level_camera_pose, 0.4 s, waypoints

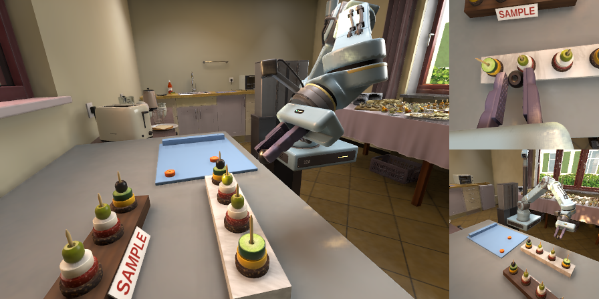R 61 109 322, -76 61 -21, -27 0 96, 20. Camera 269, -1 32 95, 100 4 0
R515527330424561479473500596020

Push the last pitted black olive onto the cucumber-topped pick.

R515530311426561471463499593017
